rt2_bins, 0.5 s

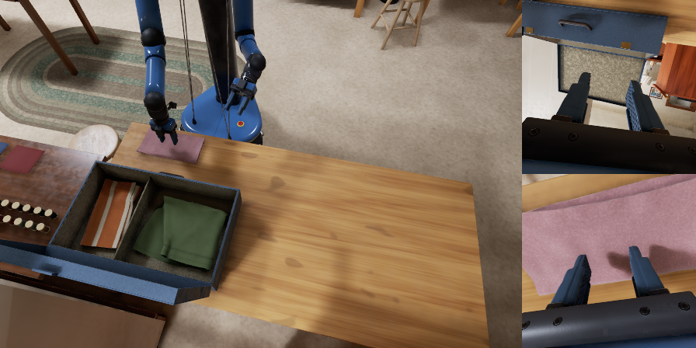R 652 21 50, 9 0 -100, -1 100 0, 50. L 539 300 199, 93 -20 -31, 22 98 0, 47. Base. Camera 1314 622 1170, -46 -13 -88, -24 97 -1

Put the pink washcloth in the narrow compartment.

0 127 129 115 127 131 133 119 128 128 128 128 128 128 129 128 128 128
